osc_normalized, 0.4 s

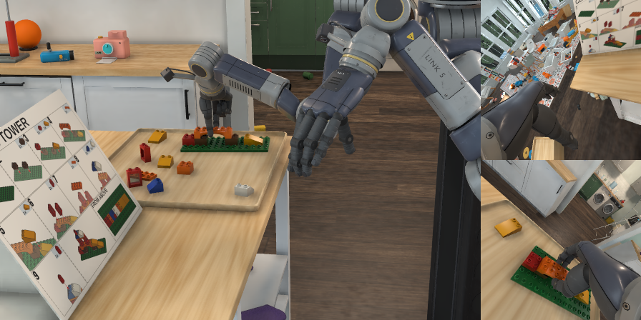R 412 -384 51, -1 0 -100, -31 -95 1, 26, tips 15 26 124, 24 67 125, 6 66 125, -10 44 55, -22 42 51. L 368 346 231, 0 0 -100, -91 -42 0, 96, tips 15 12 123, 21 -106 124, 4 -106 125, -13 -107 122, -28 -104 102. Base. Camera 714 1312 617, -20 -91 -36, -97 23 -4

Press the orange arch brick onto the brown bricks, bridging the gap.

[0.007, -0.002, 0.099, -0.004, -0.005, 0.007, 0.24, -0.004, -0.108, 0.018, 0.004, 0.072, 0.007, 0.001, 0.077, 0.012, 0.000, 0.000, 0.000, 0.000, 0.000, 0.000, 0.003, -0.003, 0.000, 0.000, 0.000, 0.000, -1.00, 0.000, 0.000, 0.000, 0.000, 0.000, 0.000, 0.000, 0.000, 0.000, 0.000, 0.000, 0.000, 0.000, 0.000, 0.000, 0.000, 0.000, 0.000]
